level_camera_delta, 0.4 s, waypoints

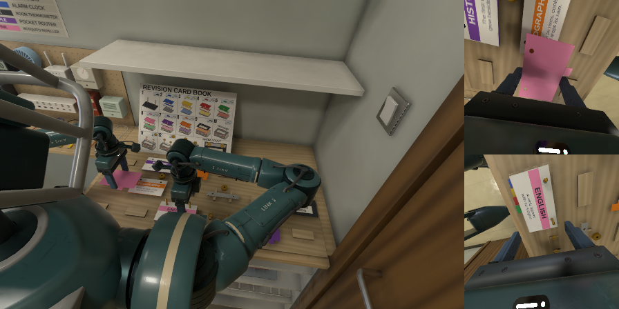R -107 600 448, 0 100 0, 12 0 99, 88. L -368 622 571, 0 100 0, -11 0 -99, 75. Base. Camera 700, 4 65 76, 100 -6 0

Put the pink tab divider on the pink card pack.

R640516485500500500500 L634473425500500500494 B500500500
